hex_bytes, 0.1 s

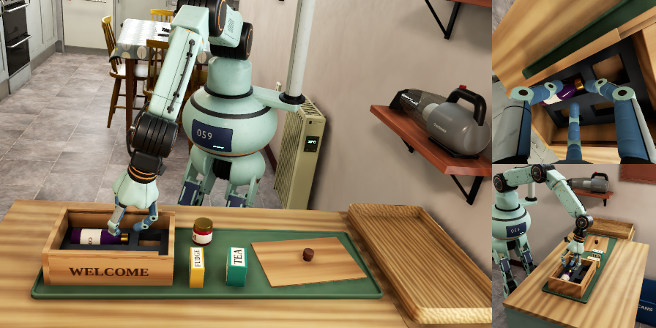R -202 564 815, -27 95 17, 59 30 -75, 40, tips 0 -28 146, 24 14 146, -24 14 146. Base. Camera 1365, 5 43 90, 99 -13 0

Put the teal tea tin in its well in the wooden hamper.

7F77F47CE800800800B87800800800800800800800800800800800800
